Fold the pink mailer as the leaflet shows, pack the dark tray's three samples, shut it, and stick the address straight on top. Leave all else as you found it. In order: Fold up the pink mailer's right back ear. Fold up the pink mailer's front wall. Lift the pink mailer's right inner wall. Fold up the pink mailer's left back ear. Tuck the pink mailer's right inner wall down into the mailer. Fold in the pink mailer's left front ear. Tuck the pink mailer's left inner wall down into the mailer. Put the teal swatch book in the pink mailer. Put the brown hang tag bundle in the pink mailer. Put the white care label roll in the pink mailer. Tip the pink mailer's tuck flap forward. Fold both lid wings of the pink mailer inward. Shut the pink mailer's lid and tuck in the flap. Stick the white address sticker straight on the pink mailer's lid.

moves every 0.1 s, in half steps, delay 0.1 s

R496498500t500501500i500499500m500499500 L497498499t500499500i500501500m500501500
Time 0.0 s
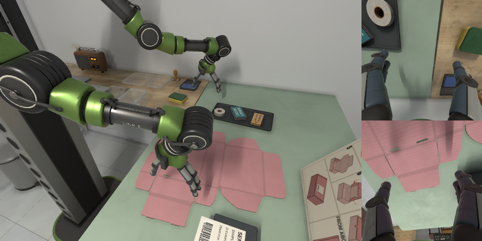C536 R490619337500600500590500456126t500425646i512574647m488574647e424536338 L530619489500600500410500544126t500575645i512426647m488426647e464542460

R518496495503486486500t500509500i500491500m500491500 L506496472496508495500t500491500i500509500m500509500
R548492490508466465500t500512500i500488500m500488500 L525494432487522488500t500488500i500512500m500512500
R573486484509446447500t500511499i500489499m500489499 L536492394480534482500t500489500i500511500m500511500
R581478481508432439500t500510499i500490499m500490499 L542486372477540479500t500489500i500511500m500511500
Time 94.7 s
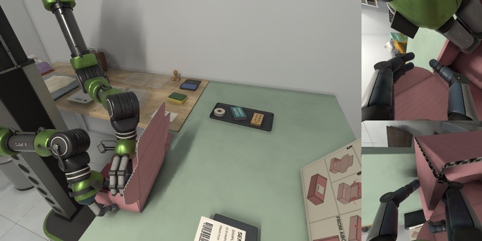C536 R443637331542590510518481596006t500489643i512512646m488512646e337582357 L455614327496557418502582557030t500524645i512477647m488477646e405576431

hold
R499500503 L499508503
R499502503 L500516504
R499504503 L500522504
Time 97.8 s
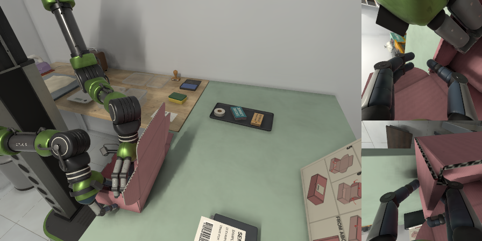C536 R443638331542590510518481597007t500488644i512512646m488512646e338582357 L455618328496556418503583556025t500519644i512477647m488477646e405576432

Rt500505499i500492497m500495498
hold
R497506499
Rt500504498
Rt500503499i500493497m500496498 L499526503
R497504499 L497516499503498501500
R497500499t500506498i500491496m500494497 L499506496
R497496499t500515493i500485493m500487494 L499496496
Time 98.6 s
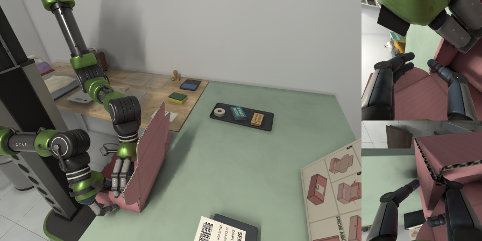C536 R443638331542590510518481596007t500488644i512512646m488512646e338582357 L455617328496557418502582557029t500523645i512477647m488477646e405576432

R497494499t500523487i500478488m500480490 L497494497
Rt500523487i500477488m500479490 L498498501
Lt500526500
R498492501t500522488i500477488 Lt500522500
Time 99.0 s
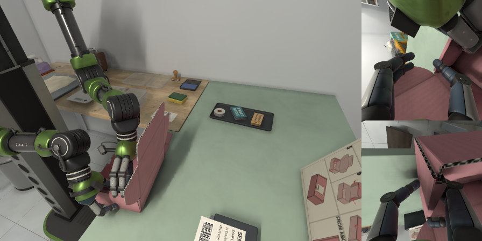C536 R443638331542590511518480596005t500490643i512511645m488512645e338583357 L455615326496557418502582557039t500533647i512477647m488477646e405576431

Lt500519500
Lt500517500
Lt500515500
R497494499500500500500 Lt500513500
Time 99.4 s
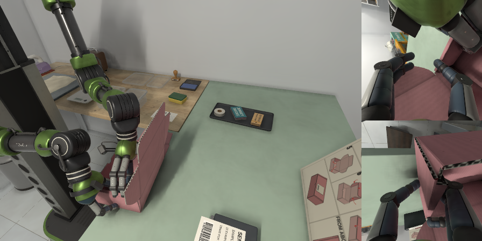C536 R443637331542590511518480596003t500490643i512510645m488511645e338582357 L455615326496557418502582557039t500534647i512477647m488477646e405576431

Lt500511500
Lt500510500
Lt500508501
Lt500507501
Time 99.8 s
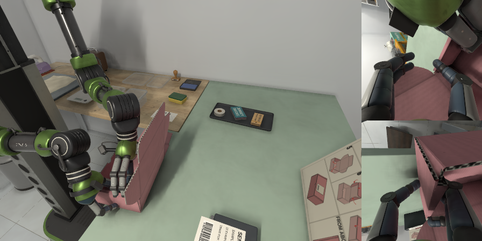C536 R443637331541590511518480596003t500490643i512510645m488511645e338582357 L455615327496557418502582557037t500532646i512477647m488477646e405576431

Lt500506501
Lt500505501
Lt500505501
Lt500504501
Lt500503501
Lt500503501
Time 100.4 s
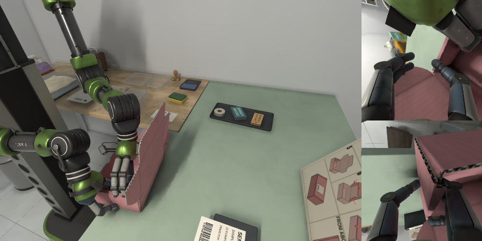C536 R443637331541590511518481596003t500490643i512510645m488511645e338582357 L455616327496557418502582557034t500528646i512477647m488477646e405576431

Lt500502500
hold
Lt500501500
R499498503
Lt500501500
hold
Lt500500501
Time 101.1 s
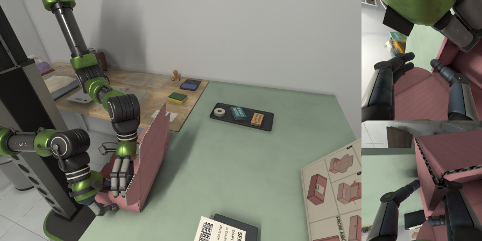C536 R443637331541590511518480596003t500490643i512510645m488511645e337582357 L455616327496557418502582557032t500526646i512477647m488477646e405576431

L496502501t500500501
R499500503 L496506501500498500500
R499502503 L497512503
R499504503 L498518505t500501500
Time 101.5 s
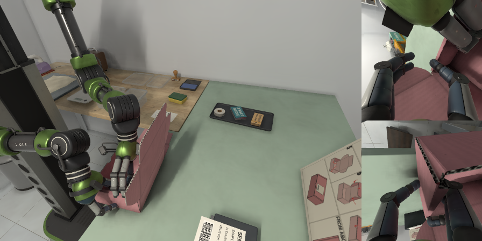C536 R443637331541590511518480596003t500490643i512510645m488511645e338582357 L455617327497558418502582558030t500524646i512477647m488477646e404576432

L498522505498498501500
R500504500 L500524504
L501524504t500507501
Lt500510502
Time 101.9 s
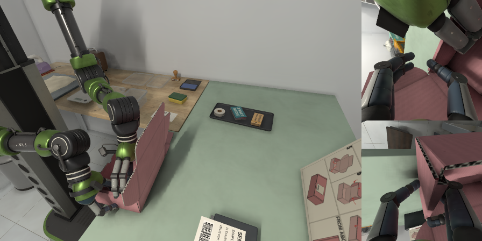C536 R443638331542590511518480596003t500490643i512510645m488510645e338582357 L454619328497557418501582557023t500517643i512477647m488477646e404577432

Lt500513503
Rt500519490i500480489m500483492 Lt500516505
Rt500514494i500484492m500487495 Lt500518505
Lt500520505
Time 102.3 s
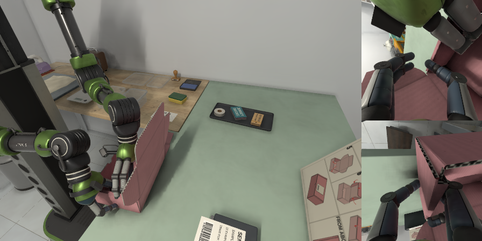C536 R443638331542590510518481596003t500490643i512510645m488510645e338582357 L455619328497557418501582557021t500515642i512477647m488477646e404577433

Lt500522505
Lt500524506
Lt500525506
Lt500526505
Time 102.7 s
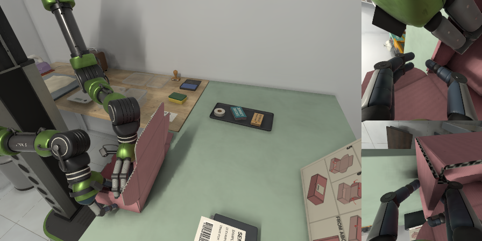C536 R443638331542590510518481596004t500490643i512510645m488511646e338582357 L455619328497557418501582557022t500517643i512477647m488477646e404577433

Lt500527505
Rt500516492i500483491m500486493 Lt500528504
R501504502t500514494i500484492m500487494 Lt500529504
Rt500512495i500485493m500489495 Lt500530504
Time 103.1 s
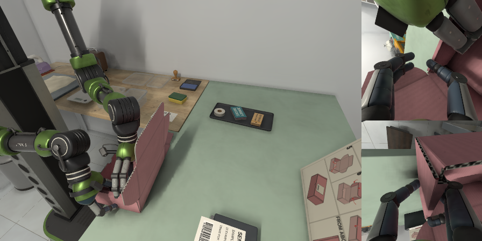C536 R443638331542590510518481596004t500490643i512510645m488511645e338582357 L455619328497556418501583556024t500518644i512477647m488477646e404577432

Rt500510496i500487494m500491496 Lt500531504
R500504500t500508497i500488495m500492497 Lt500531504
Rt500507498i500489495m500493497 Lt500532503
Rt500506498i500490495 Lt500532503
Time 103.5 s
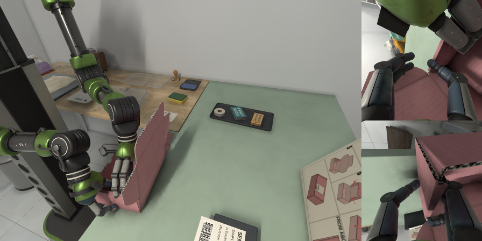C536 R443638331542590510518481596004t500489643i512511645m488511646e338582357 L455618328497556417501583556026t500520645i512477647m488477646e404577432

Rm500494497 Lt500533503
Rt500505499i500491496m500494498
Lt500533503
hold
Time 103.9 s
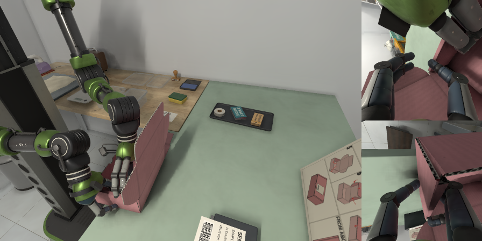C536 R443638331542590510518481596005t500489644i512511645m488511646e338582357 L455618328497556417501583556027t500522645i512477647m488477646e404577432

Lt500533502
L501526502t500533502
Ri500491496m500495497 L501530504
L501534504t500534501
Rm500495498
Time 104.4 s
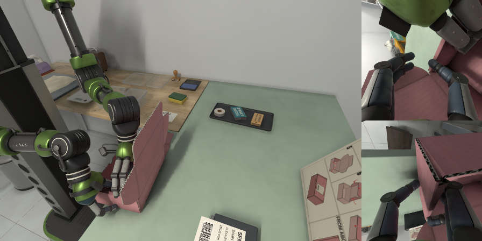C536 R443638331542590510518481596005t500489644i512511645m488511646e338582357 L455618328497556417501583556027t500522645i512477647m488477646e404576432

Lt500535502
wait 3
R500498500t500502499i500496498m500497499 L501514502
R500494500t500500499i500499500m500500499 L502496499
Rt500498500i500501500m500501500 L502472499
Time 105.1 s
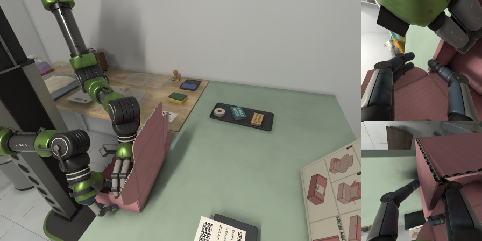C536 R443638331542590510518481596006t500489644i512511646m488512646e338582357 L455618328497556417501583556028t500522645i512477647m488477646e404577432

R500494500t500497500i500503500m500503500 L501458508502500499500t500536500i500496500m500496500
Rt500496500i500504499m500504500 L499458548503502497500t500538495i500488499m500488500
Rt500492501i500508500m500508500 L497466591506502493500t500526495i500488499
Rt500492501i500508500m500508500 L492468623505504492500t500489500i500491500m500492500
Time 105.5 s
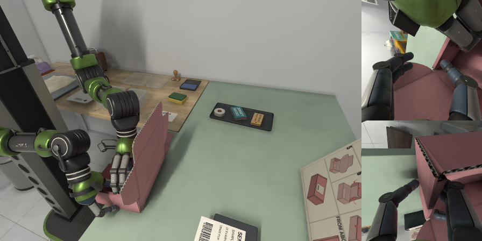C536 R443638331541590511518480596014t500485644i512515645m488515646e338583357 L455612331497558418502582558073t500561645i512471647m488470647e403578435

R495490504500500500500t500493501i500506501 L485476637507504491500t500476502i500496500
R488452502508500505500 L472484638507506491500t500477501
R480410504517498511500i500502501 L462490635507506491500
R479380508525498514500 L453492634507506491500
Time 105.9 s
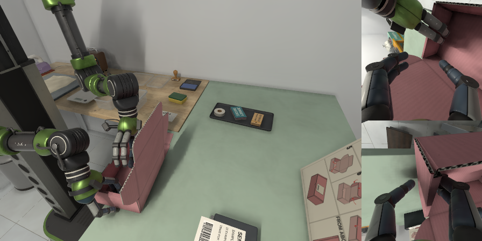C536 R442633331540591513518478596028t500477645i512522646m488522646e338582357 L452609353498561421507579561058t500540646i512465647m488465646e393582449

R489378521527498515500 L449494634507504491500t500498500
R513406549529498514500 L447496634507504491500
R540446575530498516500 L448498636508504493500
R562494588530498516500 L447508634506504493500
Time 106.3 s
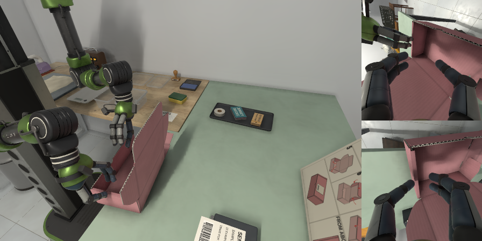C536 R441616336533590527520466592029t500477645i512523647m488522646e347583355 L444608374499564423513576564055t500537645i512465647m488465646e379582463

R572532586530498516500m500501501 L450520631506504493500
R568568576530498516500 L456542614
R558588566529498514500 L465562593
R540592549521498511500 L483584560
